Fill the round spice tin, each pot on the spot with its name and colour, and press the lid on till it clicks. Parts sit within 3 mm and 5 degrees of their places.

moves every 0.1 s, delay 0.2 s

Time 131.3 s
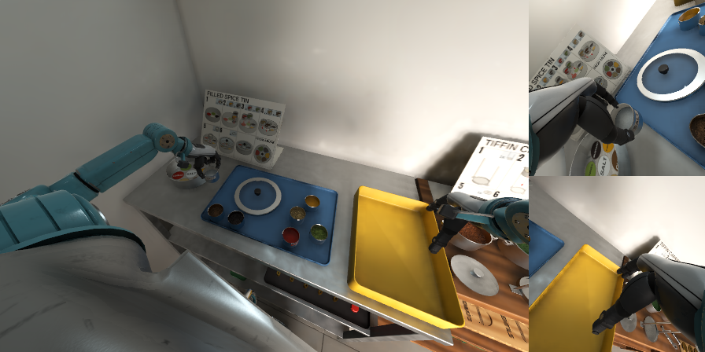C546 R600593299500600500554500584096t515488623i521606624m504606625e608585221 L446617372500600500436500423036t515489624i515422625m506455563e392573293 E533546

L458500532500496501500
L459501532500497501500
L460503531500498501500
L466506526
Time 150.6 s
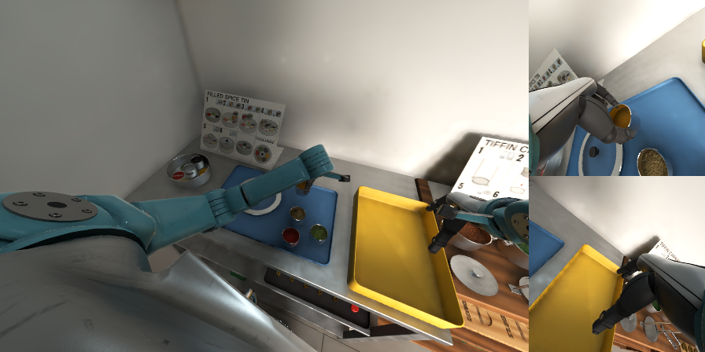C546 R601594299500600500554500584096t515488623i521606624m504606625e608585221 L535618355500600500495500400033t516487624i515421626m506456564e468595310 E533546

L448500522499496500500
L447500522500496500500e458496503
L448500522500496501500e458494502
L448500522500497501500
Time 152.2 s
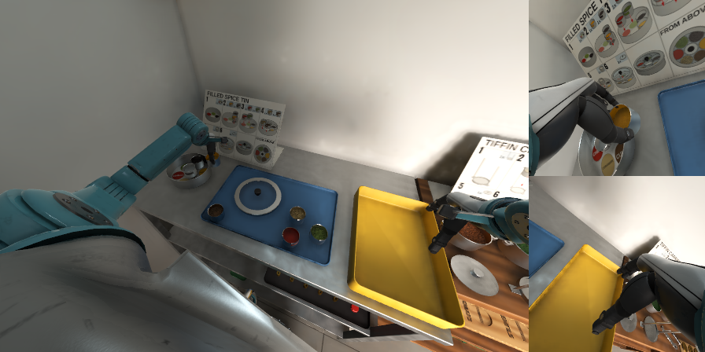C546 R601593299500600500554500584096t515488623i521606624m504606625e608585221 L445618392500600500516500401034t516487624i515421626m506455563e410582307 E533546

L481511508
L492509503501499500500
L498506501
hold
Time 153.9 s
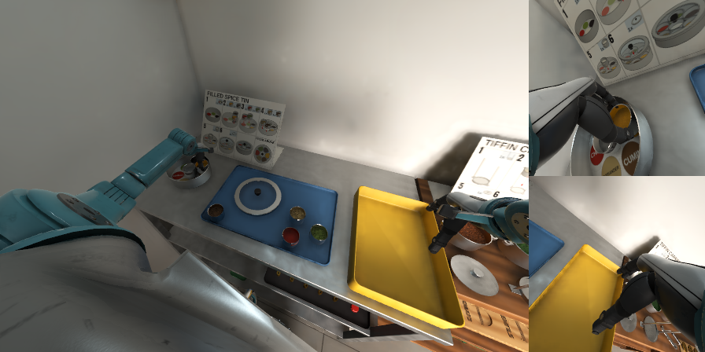C546 R600593299500600500554500584096t515488623i521606624m504606625e608585221 L431635398500600500520500402034t515487625i515421626m506455563e411585305 E533546

hold
hold
L500501500t500489499i501510499
Lt500496500i500503500
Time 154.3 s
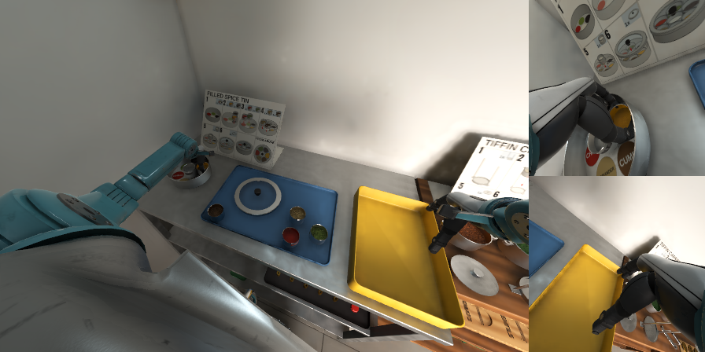C546 R600593299500600500554500584096t515488623i521606624m504606625e608585221 L431638398500600500520500402034t515487625i515421626m506455563e411586305 E533546

Lt500501500i500499500
Lt500501500i500499500
Lt500502500i500498500
L500501500t500502500i500498500
Lt500504500i500496500
L500499500t500503500m500500502
L500490500t500501500m500501505
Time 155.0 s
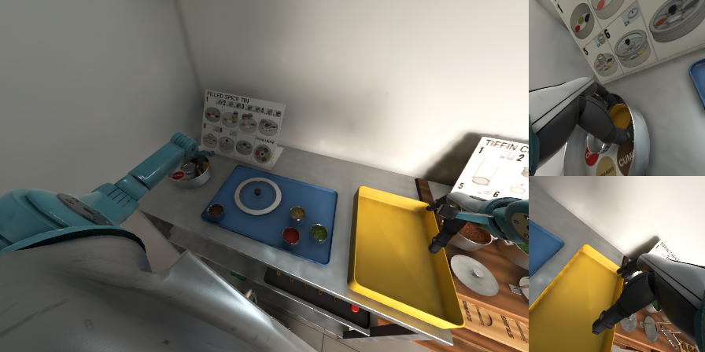C546 R600593299500600500554500584096t515488623i521606624m504606625e608585221 L431639398500600500520500402039t515490625i515418626m506455563e412586305 E533546

L500479499t500503500i500496500m500502507
L506470496500503500500t500503500i500495500m500501507
L514469490500506501500m500500505
L527476481501509503500m500499504
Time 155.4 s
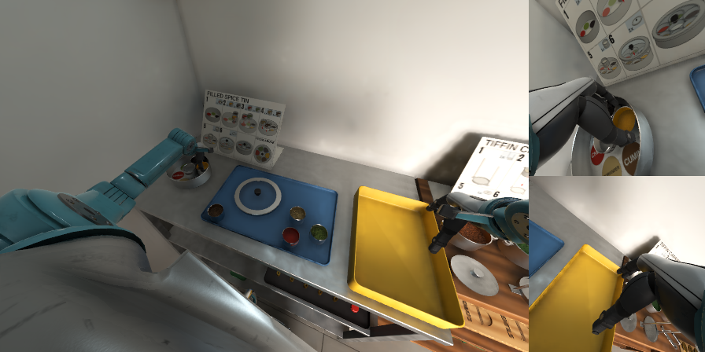C546 R601593299500600500554500584096t515488623i521606624m504606625e608585221 L431633398500600500519500402043t515493625i515414626m506457569e410584305 E533546

L540487473501512504500
L546495469501513504500e498503494
L546499468501513503500
L546501468501513503500
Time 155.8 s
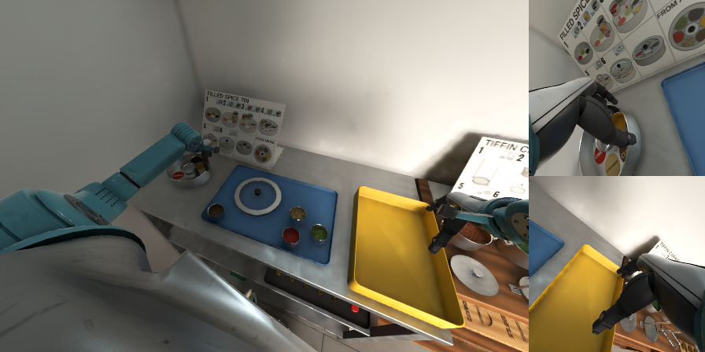C546 R601593299500600500554500584096t515488623i521606624m504606625e608585221 L444624389495600502505503400047t515495625i515411626m506456574e407583303 E533546

L546501468501512503500
L547500468501512503500
L547499468501513503500
L546500468501513504500
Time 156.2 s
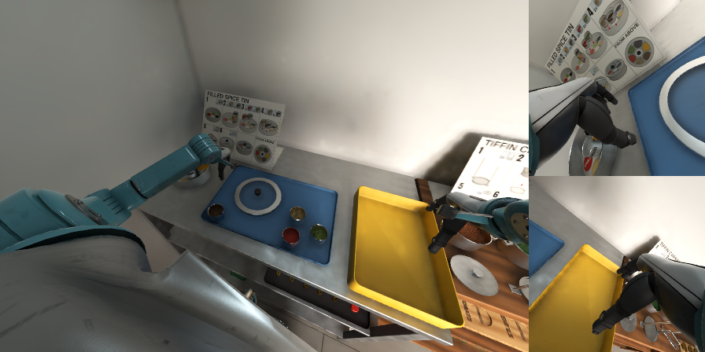C546 R601594299500600500554500584096t515488623i521606624m504606625e608585221 L464624375491599506486505401047t515495625i515411626m506456574e409586301 E533546

L546500469501513504500
L546500469501513503500
L546500468501513503500
L546500468501512503500
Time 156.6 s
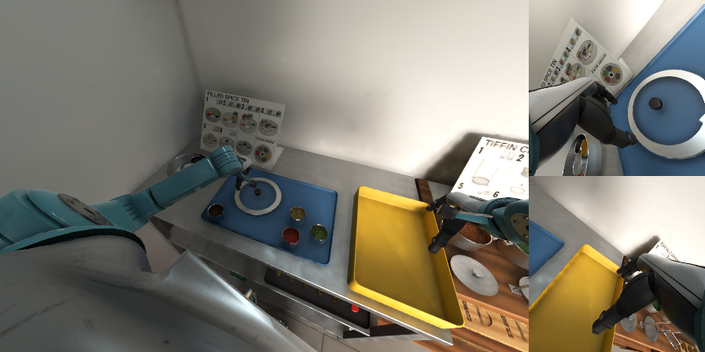C546 R601594299500600500554500584096t515488623i521606624m504606625e608585221 L486624361486598511465505406047t515495625i515411626m506456574e419593302 E533546

L546500468501512503500e531511504
L546500468501513504500
L546500468501513504500
L546500468501513503500
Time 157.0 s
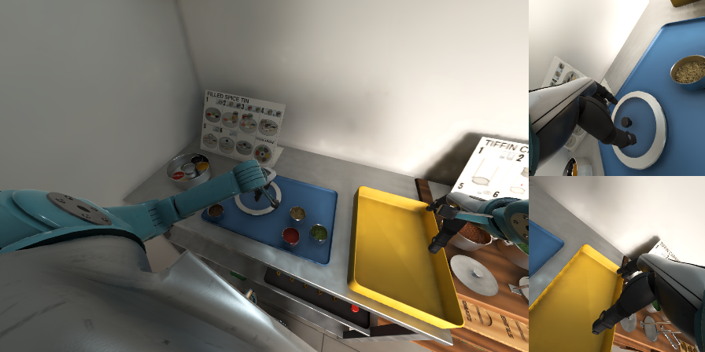C546 R601594299500600500554500584096t515488623i521606624m504606625e608585221 L503624349484598515451505413047t515495625i515411626m506456574e429598303 E533546

L545500468501513503500
L545500468502512503500
L546500468502512503500
L546502468501513504500e540501497
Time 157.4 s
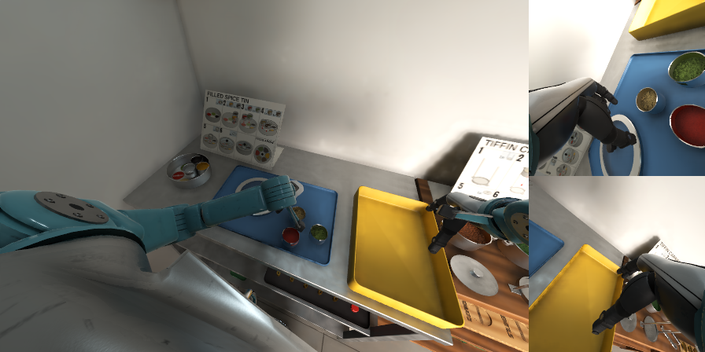C546 R601594299500600500554500584096t515488623i521606624m504606625e608585221 L523624335482596520435503424047t515495625i515411626m506456574e444601303 E533546

L544504469501513504500e538499496
L536508474501511503500e529500494
L527512480501508501500e519501493
L515513489500505501500
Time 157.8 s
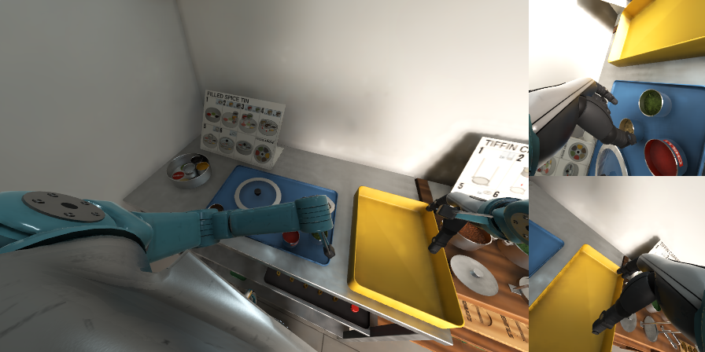C546 R600594299500600500554500584096t515488623i521606624m504606625e608585221 L542625322480595526422501437047t515495625i515411626m506456574e462602302 E533546

L506511495500503500500
L502506498500502500500
L500502500
hold
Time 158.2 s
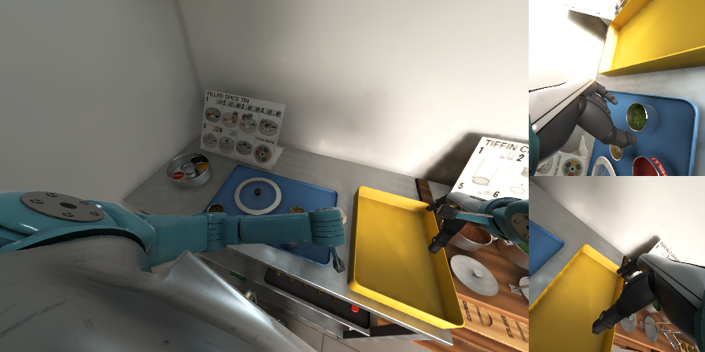C546 R601593299500600500554500584096t515488623i521606624m504606625e608585221 L548630318481594528418500443047t515495625i515411626m506456574e467603299 E533546

hold
hold
L499509500
L498517501t500499500i500501500
L499518501t500497500i500504500
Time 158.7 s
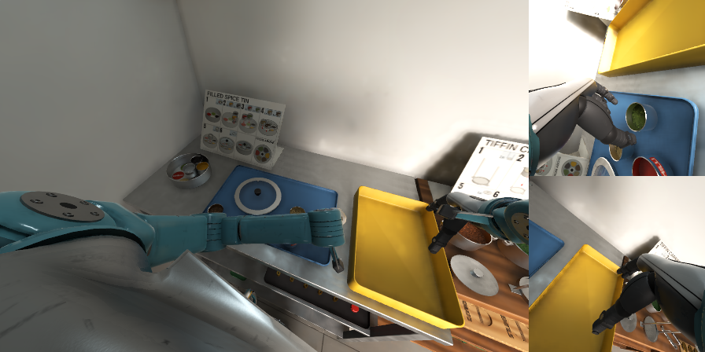C546 R601593299500600500554500584096t515488623i521606624m504606625e608585221 L548630318481594528418500443047t515495625i515411626m506456574e467603300 E533546

L500514501
L500510500t500497500i500504500
L500506500t500497500i500504500
Lt500497500i500504500
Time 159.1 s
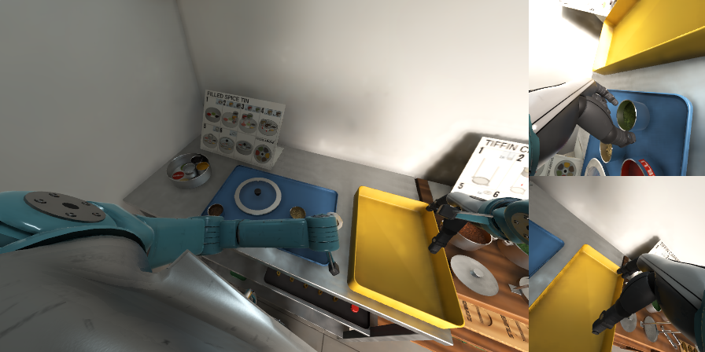C546 R600593299500600500554500584096t515488623i521606624m504606625e608585221 L547637319481594528418500443042t515493625i515415626m506456574e465604298 E533546

Lt500497500i500504500
Lt500497500i500504500
Lt500497500i500505500
Lt500497500i500505500
Lt500498500i500503500
Lt500493499i500507499m500500498
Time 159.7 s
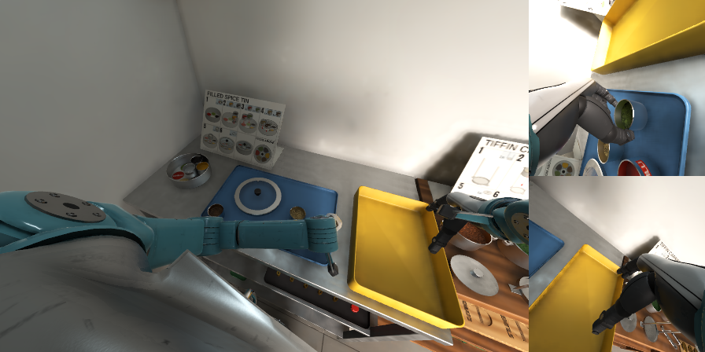C546 R601593299500600500554500584096t515488623i521606624m504606625e608585221 L547638319481594528418500443036t515489625i515421626m506456574e465604298 E533546

Lt501488499i501512498m500500497
Lt501487499i501513498m500500497
Lt501485499i502514498m500500497e500503494
Lm500500497e500507486
L500498499m500500497e501508484
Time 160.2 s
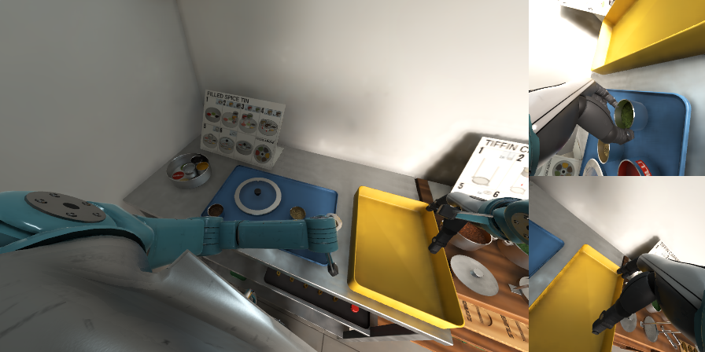C546 R601593299500600500554500584096t515488623i521606624m504606625e608585221 L547638319481594528418500443034t515488624i515423625m506456571e465604298 E533546

L500490499t500486498i501514498m500500497e502502496
L500480500e504496506
L499468502m500500497
L495462503500499500500
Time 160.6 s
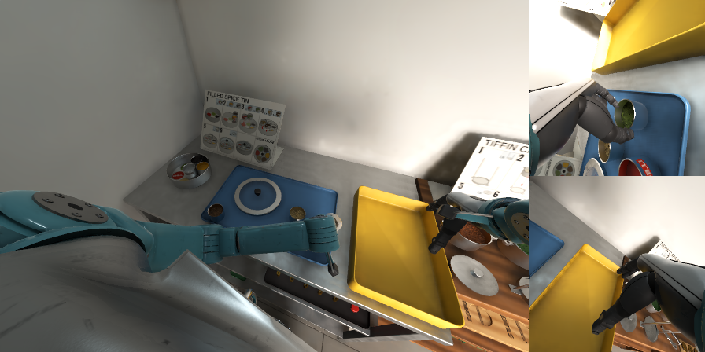C546 R601593299500600500554500584096t515488623i521606624m504606625e608585221 L547635319481594528418500443033t515487625i516423625m506456567e466606295 E533546

L483465511500498500500m500500497
L469472520500498500500
L459484526500498500500e469500510
L455494528500498501500m500499499
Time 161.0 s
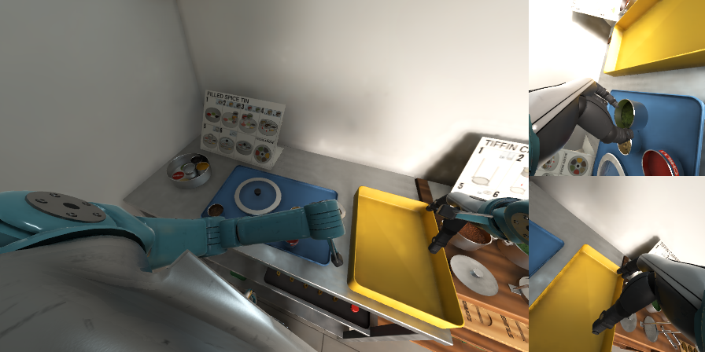C546 R600594299500600500554500584096t515488623i521606624m504606625e608585221 L544622321481594528418501442033t515487624i515423625m506456565e466604298 E533546

L454499529500498501500
L455499529500498500500
L455500529500498500500
L454500529500498501500
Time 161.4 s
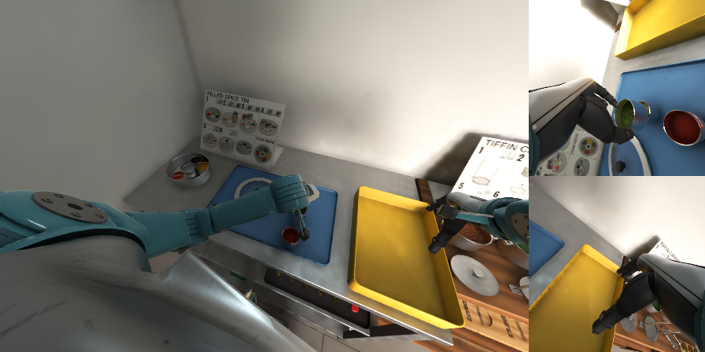C546 R600593299500600500554500584096t515488623i521606624m504606625e608585221 L523618334480594527420500440033t515487624i515423625m506455563e445602302 E533546

L454501529
L455501529500498500500
L455500529500498500500
L454500529
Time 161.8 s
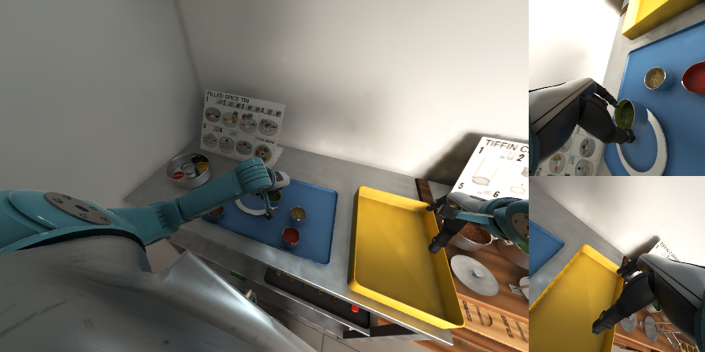C546 R600593299500600500554500584096t515488623i521606624m504606625e608585221 L503618346479594527421500438033t515487624i515423625m506455563e426597303 E533546

L454500529500499501500
L454500528500498500500
L455500528
L455500529
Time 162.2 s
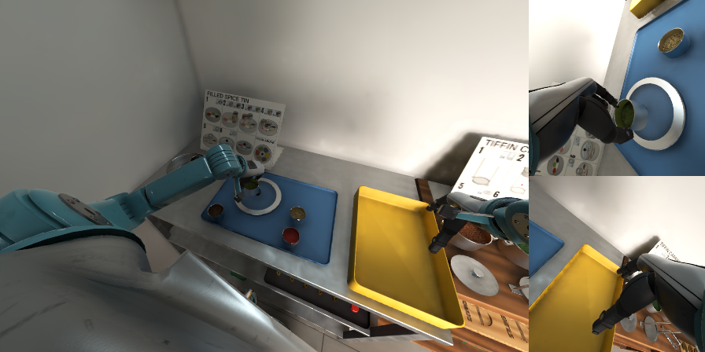C546 R601593299500600500554500584096t515488623i521606624m504606625e608585221 L484618358478594526423500437033t515487624i515423625m506455563e409586302 E533546

L454500529500499501500
L454500529
L455500529500499500500
L455500529t502486499
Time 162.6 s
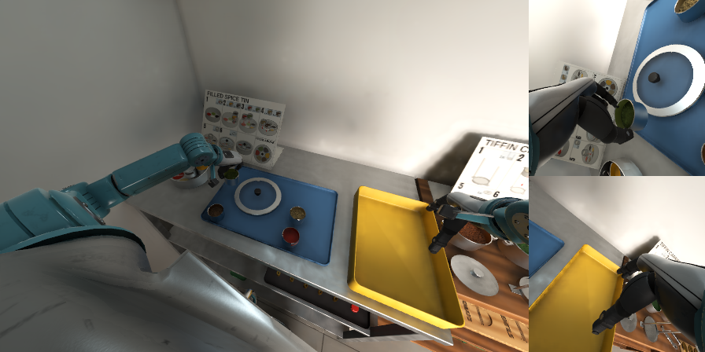C546 R601593299500600500554500584096t515488623i521606624m504606625e608585221 L467618369478594526423500436033t515487624i515423625m506455563e400578300 E533546

L454500529501499500500
L454500528
L454500528
L454500529500499501500
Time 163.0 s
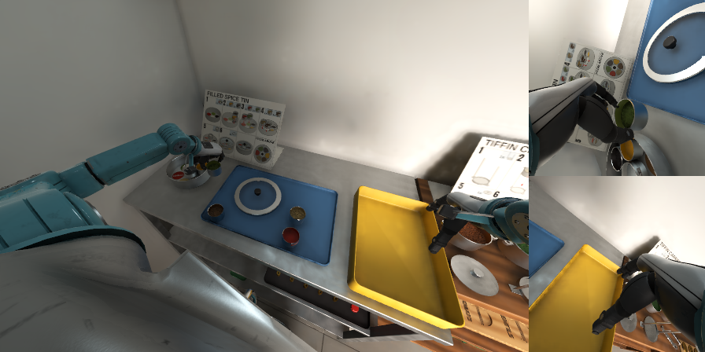C546 R600593299500600500554500584096t515488623i521606624m504606625e608585221 L447618381478594526424500435033t515487625i515423625m506455563e393568299 E533546

L455500529
L455500529500499500500
L454502529
L455503528
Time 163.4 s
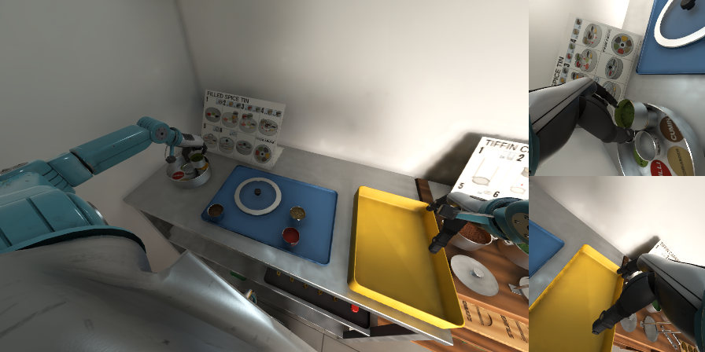C546 R601593299500600500554500584096t515488623i521606624m504606625e608585221 L427618393478594526425500434033t516487625i515423625m506455563e392563301 E533546

L463506523
L473510517
L484511510
L493510505
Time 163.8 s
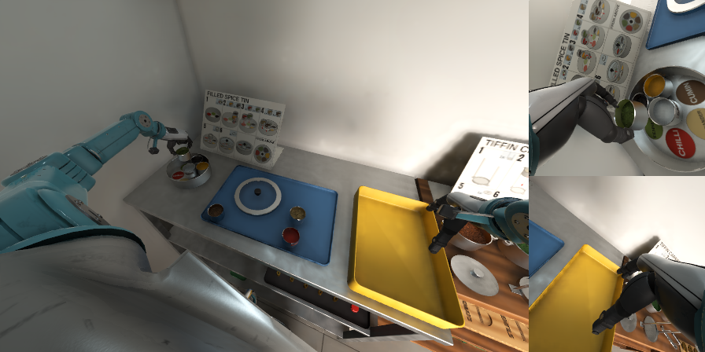C546 R601593299500600500554500584096t515488623i521606624m504606625e608585221 L409620404478594525425500434033t516487625i515423625m506455563e398565308 E533546

L498506501
hold
L500500500
hold
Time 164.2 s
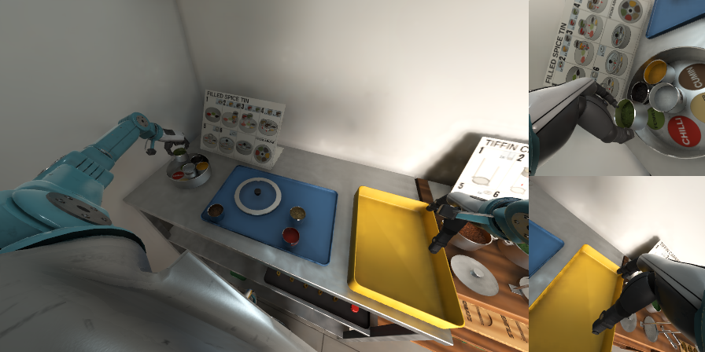C546 R600593299500600500554500584096t515488623i521606624m504606625e608585221 L405624407478594525425500434033t516487625i515423625m506455563e403568311 E533546

L500500500
Lt500486498
hold
hold
L499504500
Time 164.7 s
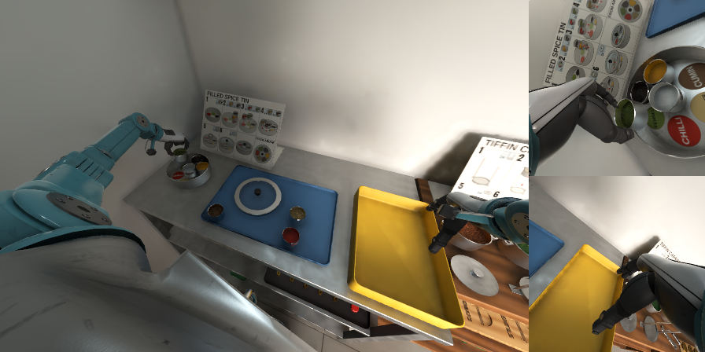C546 R600593299500600500554500584096t515488623i521606624m504606625e608585221 L405624407478594525425500434033t515487625i515423625m506455563e403568311 E533546

L498509501
L499514501
L500516500
L500519500
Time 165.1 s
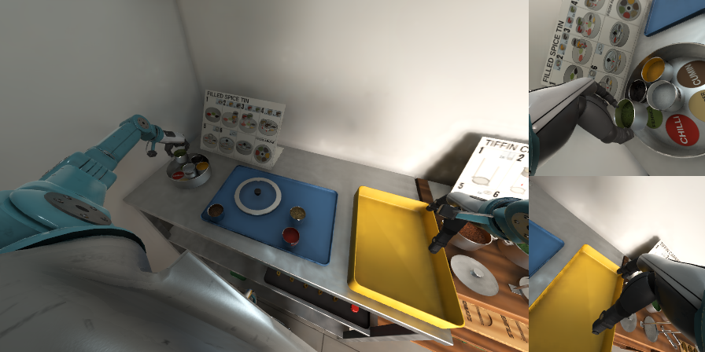C546 R600593299500600500554500584096t515488623i521606624m504606625e608585221 L404627407478594525425500434033t515487624i515423625m506455563e405569312 E533546

L500520500
L500519500
L500515500
L500509500
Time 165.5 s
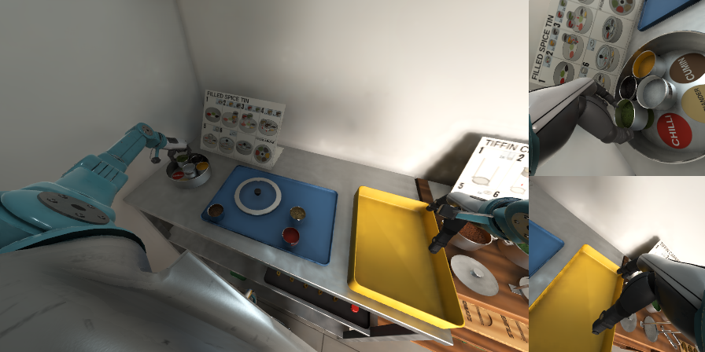C546 R600593299500600500554500584096t515488623i521606624m504606625e608585221 L404634407478594525425500434033t515487624i515423625m506455563e408572314 E533546

L500505500
hold
hold
hold
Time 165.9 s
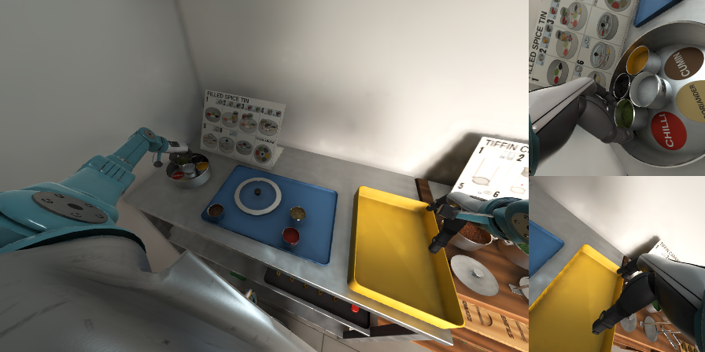C546 R601593299500600500554500584096t515488623i521606624m504606625e608585221 L404638407478594525425500434033t515487624i515423625m506455563e411573315 E533546

L500501500t500493499i500507499
Lt500501500i500501500
Li500499500
L499501500t500501500i500498500
Lt500501500i500498500
Lt500502500i500497500
Lt500503500i500497500
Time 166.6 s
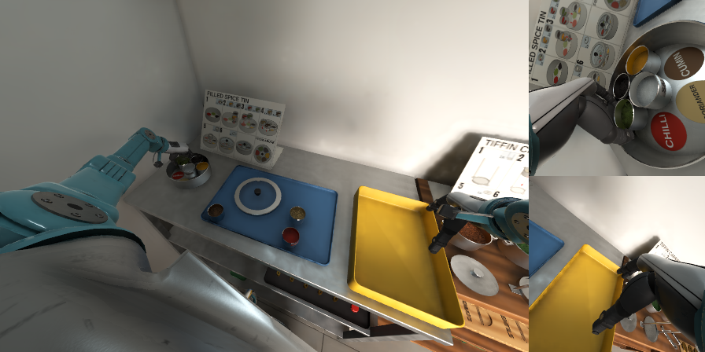C546 R600593299500600500554500584096t515488623i521606624m504606625e608585221 L404638407477594525425500434036t515489624i515421625m506455563e411573315 E533546

Lt500502500i500496500m500501503
L500499500m500500506
L500491500t500499500m500500506
L500481499t500501500i500498500m500500506
L503472495498502499500t500504500i500495500m500501505
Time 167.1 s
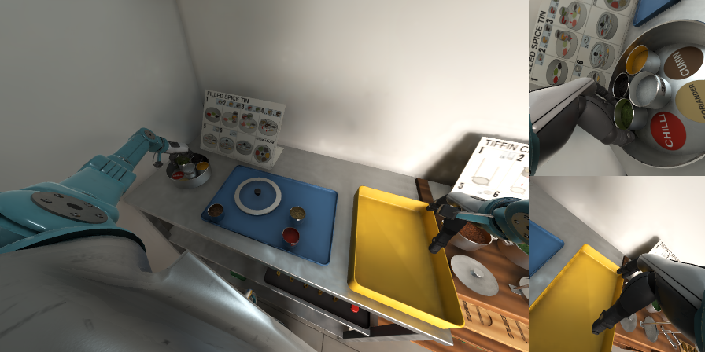C546 R600593299500600500554500584096t515488623i521606624m504606625e608585221 L404638407478594525425500434041t515491624i515416625m506456566e411573315 E533546

L508469489496504497500m500501504
L517475478494506496500
L525486466493508495500
L530494459492508494500m500500501
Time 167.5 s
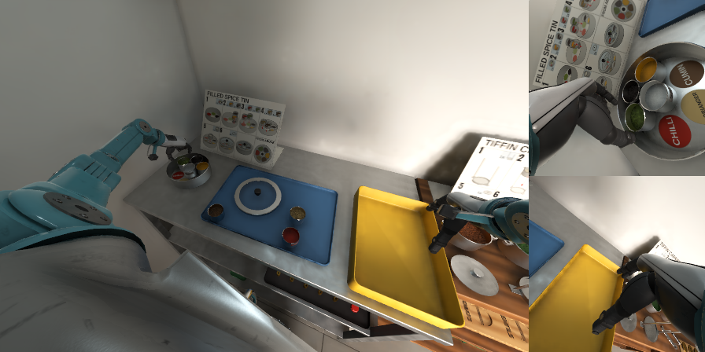C546 R601593299500600500554500584096t515488623i521606624m504606625e608585221 L407626404481595523423499437046t515494624i515411625m506457573e401569309 E533546

L531498458492508495500
L531500458492507495500
L532500458493506495500
L532501458494506495500
